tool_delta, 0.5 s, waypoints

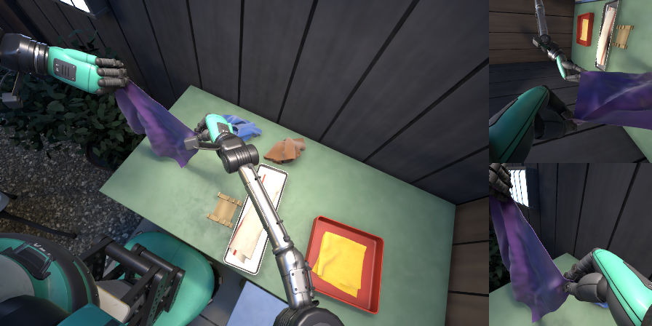R -102 551 350, -54 82 19, 2 -21 98, 0, tips 15 45 125, 25 51 126, 4 49 126, -13 47 122, -28 49 109. L -286 426 419, 41 66 63, -84 1 54, 0, tips 12 -43 125, 18 -51 126, 3 -50 127, -13 -47 121, -27 -49 109. Base. Camera 1560, 5 90 43, 100 -5 0

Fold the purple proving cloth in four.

R500500469490472503500t502523490i494485494m501493497r500500500l500500500 L510507518494496495500t506474489i502515494m501509495r500500500l500500500 B500500500
